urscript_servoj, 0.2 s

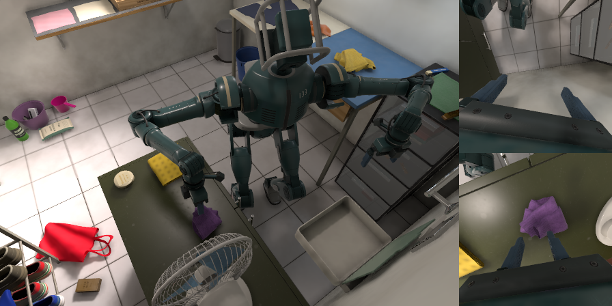R joints 81 82 -71 118 -93 94 -69, 393 -380 881, 15 -3 -99, 96 25 14, 47. L joints 106 74 -90 122 -78 100 -131, 359 312 919, 1 0 -100, 0 100 0, 110. Torso joints 264. Base. Camera 836 -346 1754, -59 11 -80, 18 98 -1
servoj([1.4127, 1.4318, -1.2346, 2.0635, -1.6145, 1.6337, -1.2058]) # right
rq_move(147) # right
servoj([1.8455, 1.2928, -1.5654, 2.1290, -1.3640, 1.7532, -2.2853]) # left
rq_move(0) # left
set_torso([0.264])
set_base([0.000, 0.000, 0.0000])

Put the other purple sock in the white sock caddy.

servoj([1.4196, 1.3998, -1.2167, 2.0241, -1.6070, 1.6599, -1.4882]) # right
rq_move(116) # right
